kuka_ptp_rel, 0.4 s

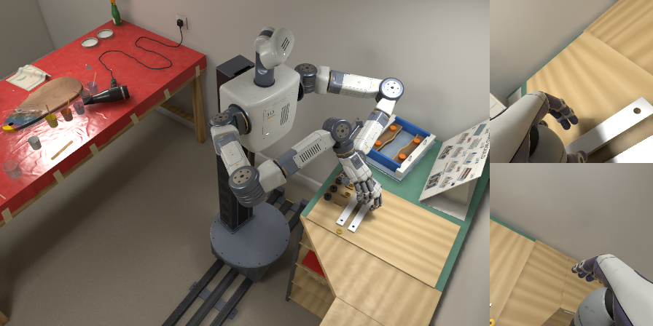R joints 102 30 -75 104 -110 97 -110, 551 -73 1222, 0 0 -100, 100 0 0, 96, tips 15 -12 123, 21 106 124, 4 106 125, -13 107 122, -28 104 102. L joints 89 38 -116 115 38 -73 106, 525 143 903, 0 0 -100, -98 -21 0, 38, tips 15 -20 124, 23 -74 126, 6 -74 125, -10 -40 66, -21 -39 59. Torso joints 744. Base. Camera 934 -936 2296, -49 46 -74, 68 73 1

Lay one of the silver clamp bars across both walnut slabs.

R: PTP_REL {A1 0.02, A2 0.01, A3 0.02, A4 0.07, A5 0.02, A6 0.04, A7 0.06}
L: PTP_REL {A1 -4.83, A2 -1.02, A3 -0.74, A4 -3.54, A5 -4.28, A6 2.39, A7 1.27}
L: GRIP(38.1)
